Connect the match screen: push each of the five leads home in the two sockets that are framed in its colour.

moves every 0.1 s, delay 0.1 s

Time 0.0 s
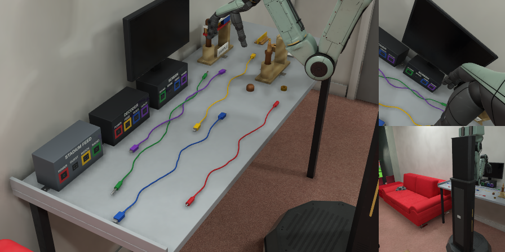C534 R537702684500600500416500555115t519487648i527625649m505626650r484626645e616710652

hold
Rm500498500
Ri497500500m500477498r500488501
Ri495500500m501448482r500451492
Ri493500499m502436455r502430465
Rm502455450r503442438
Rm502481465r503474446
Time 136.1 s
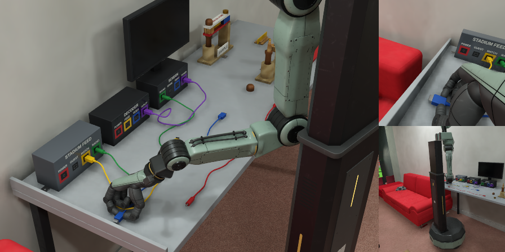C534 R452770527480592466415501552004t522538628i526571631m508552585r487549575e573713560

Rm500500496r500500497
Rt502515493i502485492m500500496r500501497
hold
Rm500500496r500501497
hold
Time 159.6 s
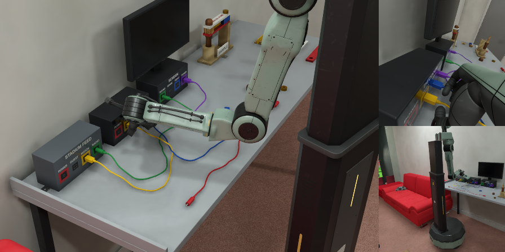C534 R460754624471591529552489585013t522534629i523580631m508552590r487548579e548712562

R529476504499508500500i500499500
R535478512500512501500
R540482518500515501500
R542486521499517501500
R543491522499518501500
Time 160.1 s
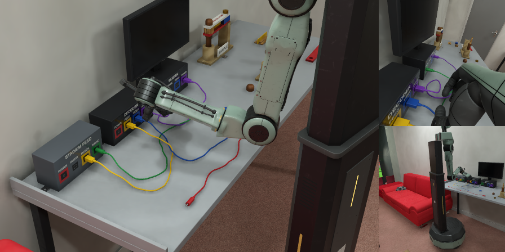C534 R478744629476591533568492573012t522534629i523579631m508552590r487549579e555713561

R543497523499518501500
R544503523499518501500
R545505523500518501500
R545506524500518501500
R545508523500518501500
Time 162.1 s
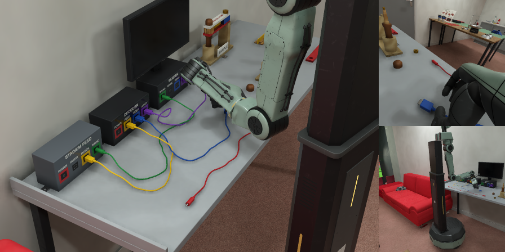C534 R538761661503592539600500492016t522531629i523582631m508552590r487549580e557712569

R499513508500505500500
R501513508
R501511506
R501509505500500500500
R501507505
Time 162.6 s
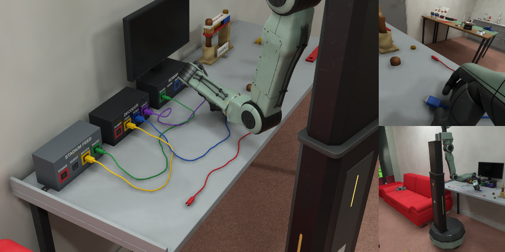C534 R538768664506592539599500486018t522530629i523583631m508552590r487549580e554711573

R500506504
R500505503
R500504502
hold
hold
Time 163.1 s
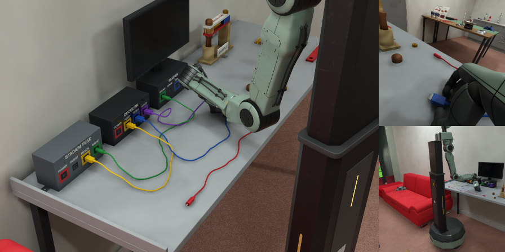C534 R538770666506592539599500486018t522530629i523583631m508552590r487549580e554711575

Rt500502500i500498500
Rt500505500i500495500
hold
Ri500495500
Ri501495500
Rt500501500i501495500
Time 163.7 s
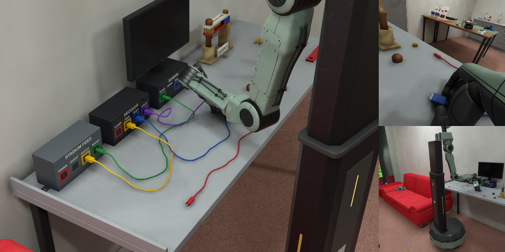C534 R538770666506592539599500486010t522535629i523577631m508552590r487549580e554711575

Rt500502500i501495500
Rt500503500i500495500
Rt500499500i500499500
Rt500504498i500495497m500500498r500500499
Rt501510495i502490494m500500496r500500496
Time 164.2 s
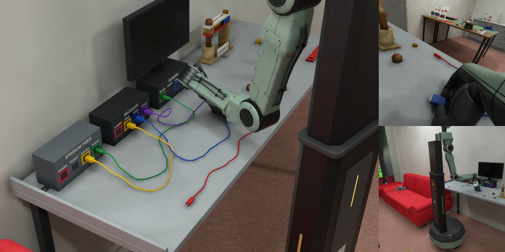C534 R538770666506592539599500486007t522536629i524572631m508552589r487549579e554711575

Rt501512495i502489494
Rt500506498i501493497m500500496r500500496
Rt500504498i501495497m500500496r500500497
Rm500500496r500500497
Rm500500496r500501497
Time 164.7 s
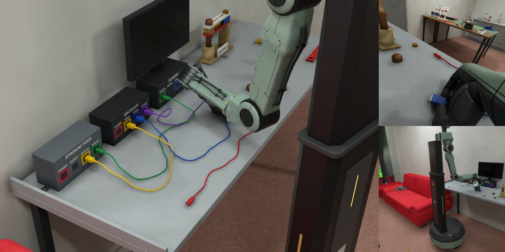C534 R538771666506592539599500486005t522538628i524572630m508553582r487549573e554711575

Rm500500496r500501497
hold
Rm500500497r500501497
R500498500
R500494500m500501498r500501498
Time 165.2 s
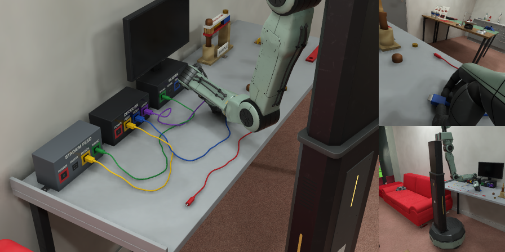C534 R538770666506592539599500486005t522538628i524572630m508553577r487550569e554711575

R501488500500498500500
R501482500500495500500
R499477502500490500500
R496475504500487500500
R491476507500484500500
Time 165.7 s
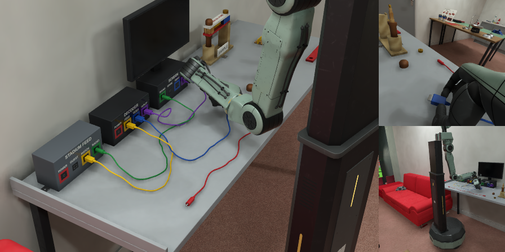C534 R537760667500592539600500500006t522538628i524572630m508554576r487551568e556712571

R487479511500482499500
R484484514501482499500t500504499r500501499
R483489515501482500500
R483493515500481501500t500505498i501493497
R482495515500481501500t501507497i502492496
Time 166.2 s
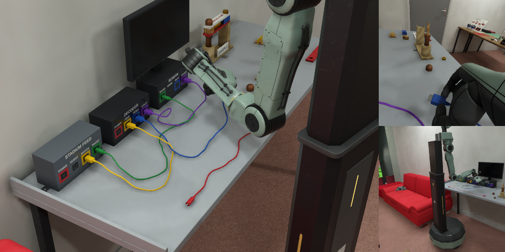C534 R528752675487592536594500534006t522538628i524572630m508554576r487552567e557712570

R482497515501482500500t501508497i502490495
R483499515501482500500t501510496i502489494
R482501515500481501500t501511495i502488493
R482502515500481501500t501512495i502487493
R483505516501482500500t501514495i503485493
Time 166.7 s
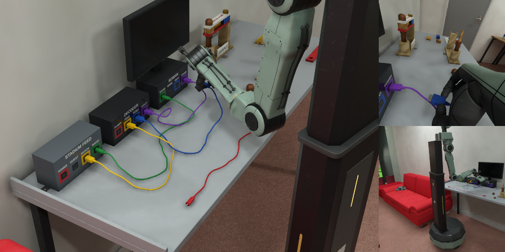C534 R518751683475592529576500565006t522538628i524572630m508554576r487552567e557712571

R483508516501482500500
R482511515500483501500
R482513514500486501500
R483514513500490501500
R484514511500494501500
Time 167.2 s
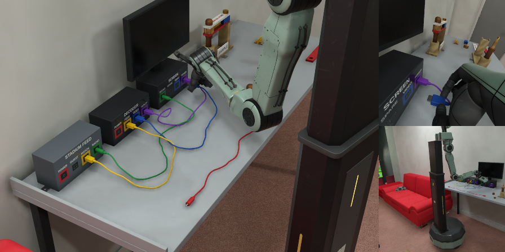C534 R508757691468592521554500584005t522538628i525571631m508554576r487552567e555711576

R487512508
R491509505
R495504502t502512495i502487493m500501499
Rt501507497i501491495
Rt501505498i500493496
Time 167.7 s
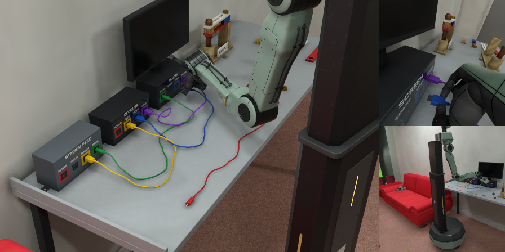C534 R503761693467592520552500585006t522538628i525571631m508554575r487552567e553710579

hold
Rt501506498
R499500501
R495499504502504499500
R490498508504507498500
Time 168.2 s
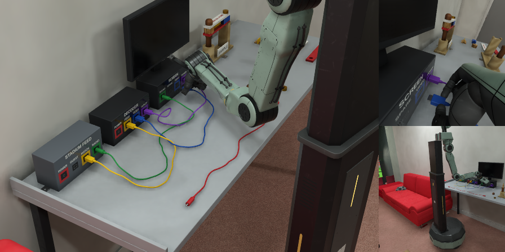C534 R503761694467592522555499584006t523537628i524571631m508555575r487552567e552710580

R490499507502505498500
R493500504
R496500502
R497499502
R496499503
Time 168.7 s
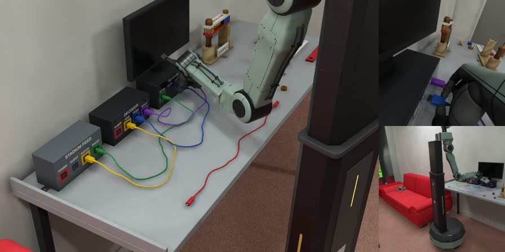C534 R499761697470592525558496581006t523537629i524571631m508555575r487552567e549709583

R496500503
Rt501507498i502492496
R497500501t502509497i502491495
Rt502510496i502489494
Rt502512495i502488493
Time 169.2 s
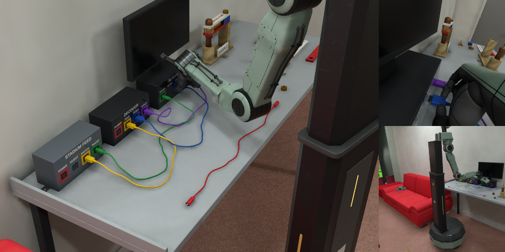C534 R499761697470592526558496581006t522537628i524571631m508555575r487552567e548708584

Rt503516493i503484491m500499501r500500501
R498500501500501500500t504524488i505477485
R497500501t505526486i506475483
R497500501500501500500t505528485i506474482
R497500501500502500500r500500499
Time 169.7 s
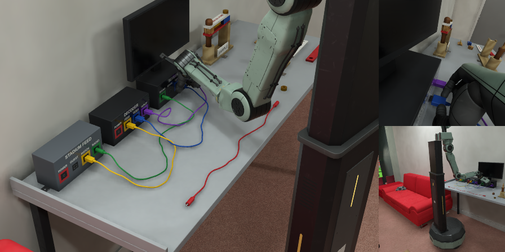C534 R498761697471592526560496580005t522538628i524571631m508554576r487552568e548708584

R496500502
R495500502500501500500
R494500503500501501500
R493500503500502501500
R492500504
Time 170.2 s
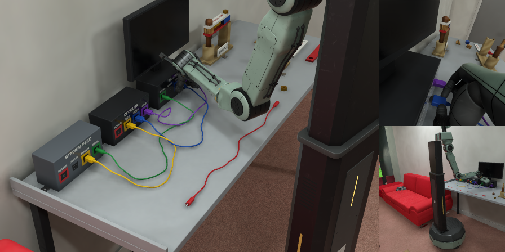C534 R498761698471592527562497578005t521538628i524572631m508554576r487552567e547708585

R491500504500501500500
R492499504
R491499505500501500500
R493500505
R494500505499501500500
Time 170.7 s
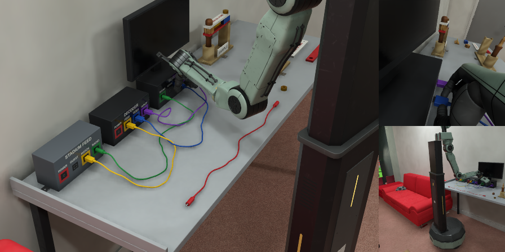C534 R496761698472592528565497576005t519539628i524571631m508554576r487552567e545707587

R494500504
R494500504500500500500
hold
hold
R496500503t504514494i503485492
R497500502t500499500i500499500
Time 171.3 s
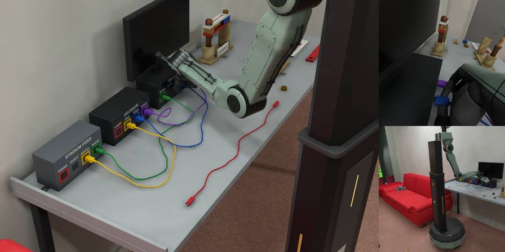C534 R496761698472592528565497576004t519539628i524572631m508554576r487552567e545707587

R498499501i500501500
R499499499t500499500
R502500497501496499500t501499500i500501500
R506499496503493497500t501498500
R510500495503492497500t500494501i499504499m500500501r500500501
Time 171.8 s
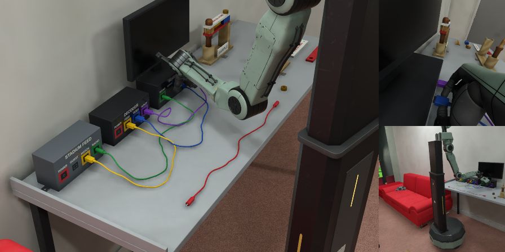C534 R497760697472592528561494579008t519536628i524574632m508554576r487552567e547708584

R511500495503491498500t502493500i499508498m500499506r500498506
R510502494503493498500i499506499m500498509
R509503495502496499500t503500500m500499509r500499506
R505503497t501502500m500500507r500499506
Rt501503500r500499506
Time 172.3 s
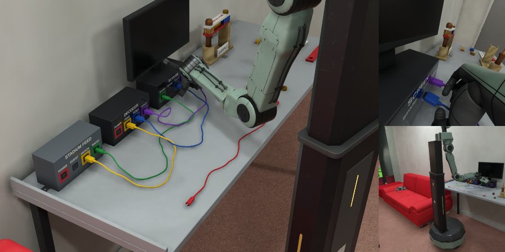C534 R502761695472591529552489585016t522531628i523581630m508552587r487550575e552710578

R500500500r500499504
Ri500499500
R500500500i500498500m500500501r500500501
R499503499t500504500i501495500
R498505497i501495500
R498504498i501495500
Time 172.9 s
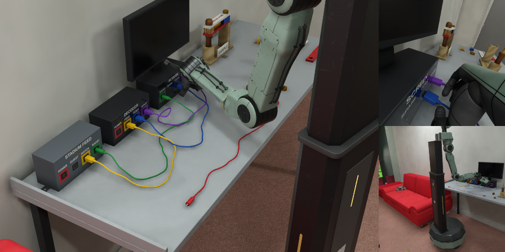C534 R502762695472592529552489585011t522535628i524577631m508552589r487549580e552710578

Rt500502500i500495500
Rt500502500i500495500
Rt500502500i500495500
Rt500503500i501495500
Rt500503500i501495500
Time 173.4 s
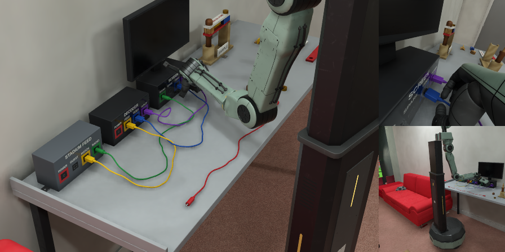C534 R501763694472591529552489585003t522539628i524570631m508552590r487549580e552710578

Rt500504500i501495500
Rt500504500i500495500
R500498501t500504500
R500496502t500504500i500500499
R499496503t501504498i501495497m500501499
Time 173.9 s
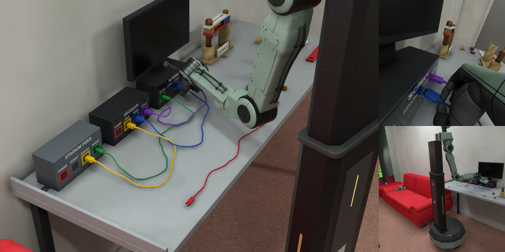C534 R501762694472592529552489585000t522543629i525565632m508552590r487549580e552710578

R498497503t502511494i503488493m500500497r500500497
R497498503t503517490i504481488m500500496r500500496
R494498504500500500500t503520488i502479486m500500496
R490499503i500481487m500500496r500500497
R491500503m500500496r500500497
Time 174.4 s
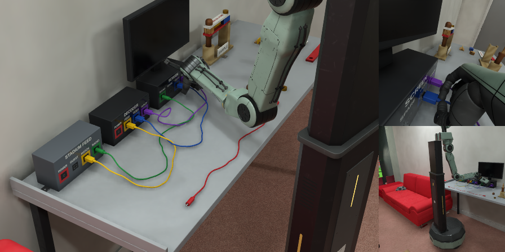C534 R502761696472592529553489584000t521546627i526562630m508552585r487549576e552710580

R490500504m500500496r500500497
R490500505m500500496r500501497
R489500506m500500496r500501497
R488500506
R487499507m500501497r500501497
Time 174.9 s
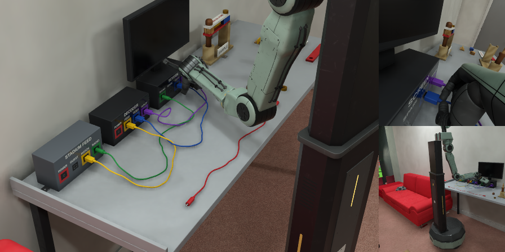C534 R501761696472591529553489584000t520546627i525562630m508553578r487550571e551710580

R488500506
R488498505
Rm500501499r500501498
hold
hold
R487498505t507523487i505477484
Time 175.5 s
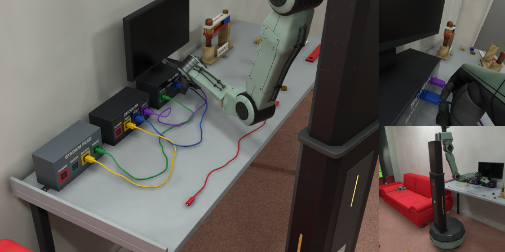C534 R500762697472592529553490584000t519546627i525563630m508554576r487551567e551710581

R486499505t507524486i506476483
R486499506
R485500506
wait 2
R486499505t507521488i505479486m500499501r500500501
R488499504t506508495i502493494m500498504r500498506
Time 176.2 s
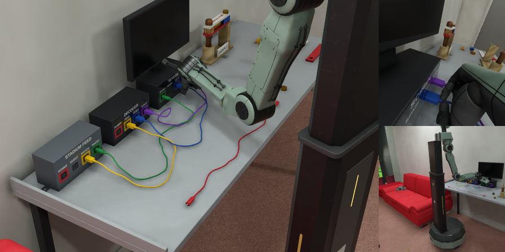C534 R500762697472592529553490584000t518547627i525563630m508554576r487551567e550709581

R490499502t504492502i499511500m500500507r500497509
R493499500t504486502i498517501m500500508r500500508
R495497500t503484503i497517502m500500507r500499507
R498496500t500491501i497515502m500499506
R502495500t500498500m500499505
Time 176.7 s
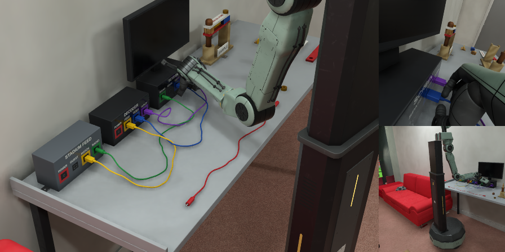C534 R499761696471591529552489585015t523532629i523580630m508553586r487549578e551710580

R507493498i500499501m500500503
R510485495t500501500
R513479492500501500500i501496500
R519476491499504500500
R525476491497506499500
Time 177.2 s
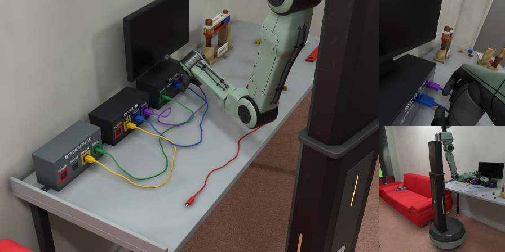C534 R504753693472592529553489584015t522532629i523581631m508552590r487548579e554711576

R531478490495510499500
R536481491494514499500
R539484492494516498500
R540488492494517498500
R540492492493517498500
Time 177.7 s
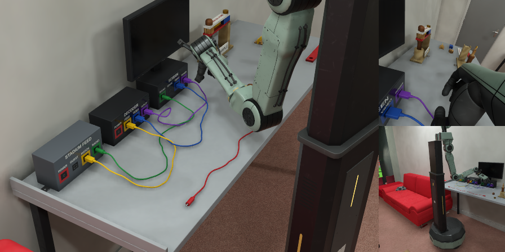C534 R524743688480594526571496570015t522532629i523580631m508553590r487548579e556711575

R540497492493517498500
R540501492493517498500
R540502493493517498500
R540503493493516497500
R541504492493517497500
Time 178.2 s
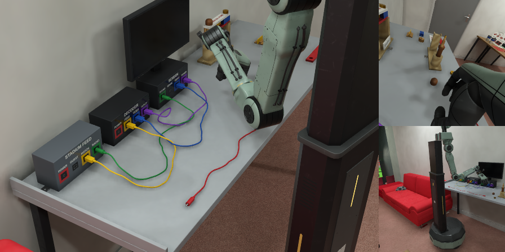C534 R546742683489598519590501544015t522532629i523580631m508553590r487548579e558711578

R541506492493517498500
R540508493494517498500
R540512493494517498500
R540517493493516498500
R541521492493516498500
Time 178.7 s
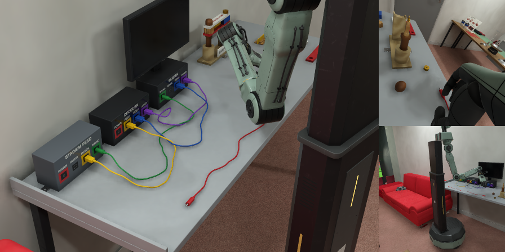C534 R571748677497600508599502511015t522532629i523580631m508553590r487548579e560710583

R539522492494516498500
R531519494495513498500
R522513496496509498500
R512507498498505499500
hold
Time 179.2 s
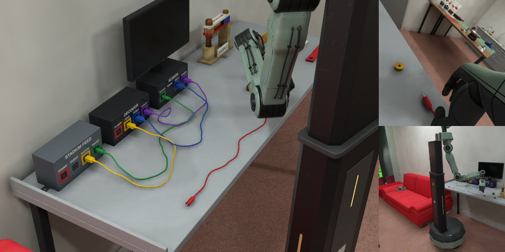C534 R586757674500600500599500490015t522532629i523580631m508553590r487548579e563709588

hold
hold
R499504501500501499500
R499508501500502499500
R499513502500503500500
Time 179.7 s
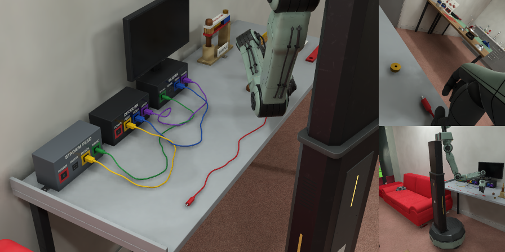C534 R586759674501600500599499488015t522532629i523580631m508553590r487548579e563709588

R500516503501505500500
R500516503501505500500
R499515502500503500500
R499512502500502500500
R500510502
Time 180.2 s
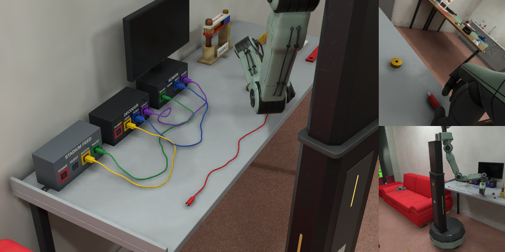C534 R586767675501600500598499481015t522532629i523580631m508553590r487548579e562708592

R500508501500501500500
R500507501
R499505501
R500504500
R500502500
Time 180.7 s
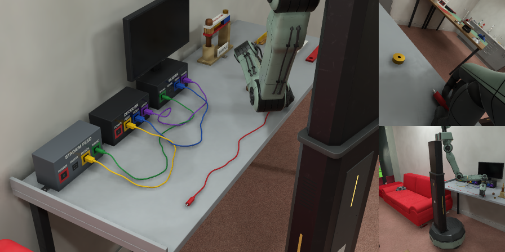C534 R586771676501600500598499480015t522532629i523580630m508553590r487548579e562707593

hold
Ri499501501
hold
Ri500499501
Rt500503500i500496501
Rt500505500
Ri501495500
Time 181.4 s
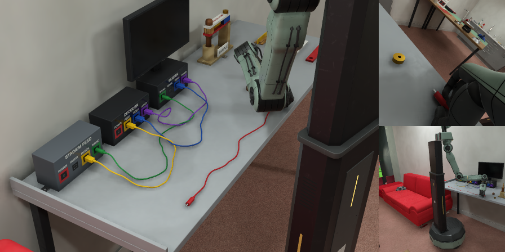C534 R586771676501600500598499480010t522535629i523577630m508553590r487548579e562707593

Ri501495500
Ri501495500
Rt500501500i500496501
Rt500502500i500496501
Rt500503500i500500501
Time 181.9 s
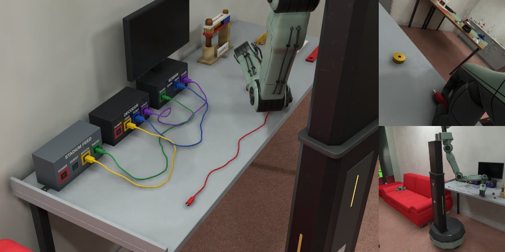C534 R586771676501600500598499480004t522538629i524571631m508553590r487548579e562707593

Rt500501499i500498499
Rt501507496i501493496m500500497r500501497
Rt501511494i502488494m500499496r500500496
Rt501512494i502488494m500500496
Rt502513494i502488494m500500496r500500497
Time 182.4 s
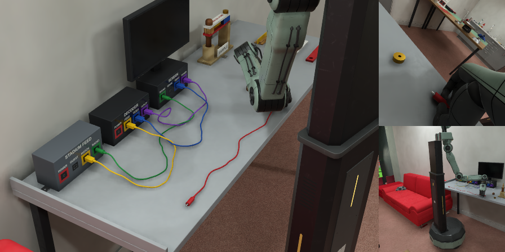C534 R586771676501600500598499480000t521541627i525568629m508552586r487548576e562707593

Rt503513495m500500496r500500497
Rm500500496r500500497
Rm500500496r500501497
Rm500500496r500501497
hold
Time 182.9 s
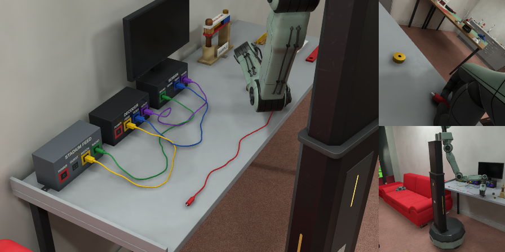C534 R586771676501600500598499480000t521541627i525568629m508552579r487549571e562707593

R500498500i502488494m500501497r500501497
R500494500
R500488500501498500500
R499483499502495499500m500501499r500501499
R495478496502491499500
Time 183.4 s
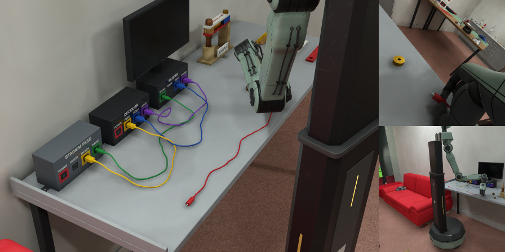C534 R586766676501600501599499484000t521541628i525567630m508554576r487551568e562708590

R489475493503488500500
R479477487503488500500
R470479481503488499500
R462482477503487499500
R457485474504487500500
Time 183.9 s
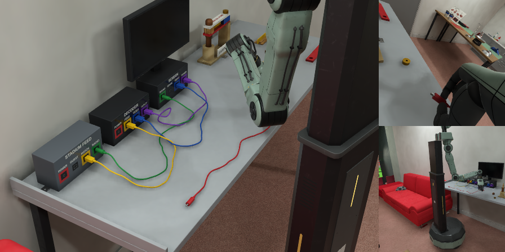C534 R572753668501600508600498507001t521541628i525567630m508554576r487551568e561712575

R456487473504488500500
R456488473504488500500
R455491473504487501500
R454494473503487501500
R454497472503487501500
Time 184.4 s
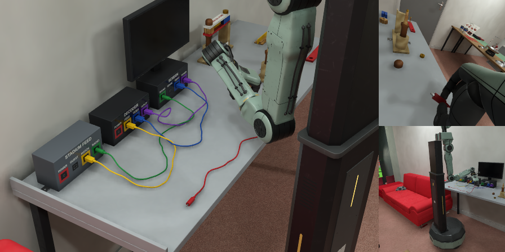C534 R547747654499599516595496530001t521541628i525567630m508554576r487551568e564713561

R454500472504487501500
R454501472503487501500
R454501472503487501500
R454501473503487501500
R454502473503487501500
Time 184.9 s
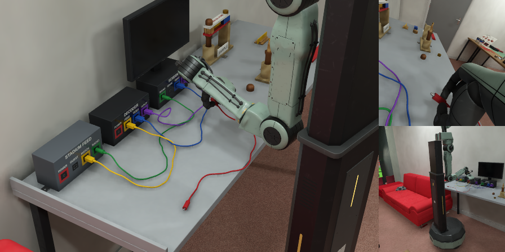C534 R522747639495597523585492552001t521541628i525567630m508554576r487551568e568713556

R454502473503487502500
R454501472502487502500
R454503473502487501500
R454507473502488500500t504513495
R454510474501489499500
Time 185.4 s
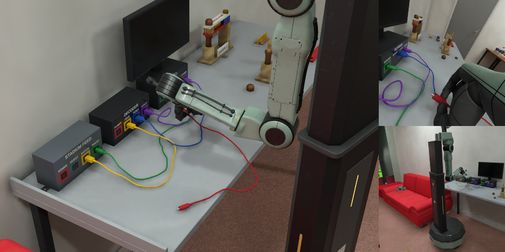C534 R494749623489596527569488571001t521541628i525567630m508554576r487551568e565713558

R454513474501490499500
R454515474501491499500
R455516474501491498500
R458516477501491498500
R462515483500492499500
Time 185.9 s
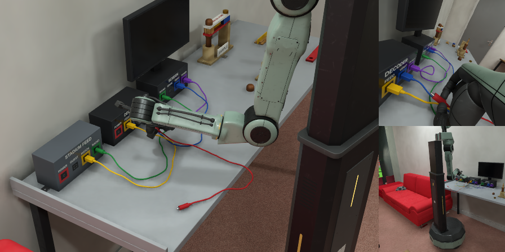C534 R472756611488595529557483581001t521541628i525567630m508554576r487551568e550712559

R468515491500494500500
R475515498
R483512502500498501500
R489508504
R495504503
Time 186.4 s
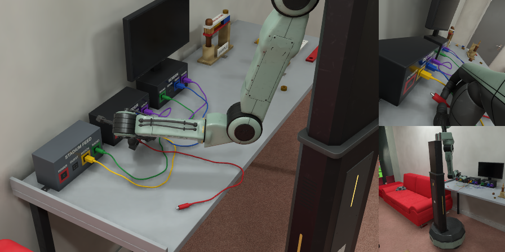C534 R459763610487595529551482584001t521541628i525567630m508554576r487551568e540710560

hold
hold
R493497505496501493500
R486495509492501486500
R482493511490501485500
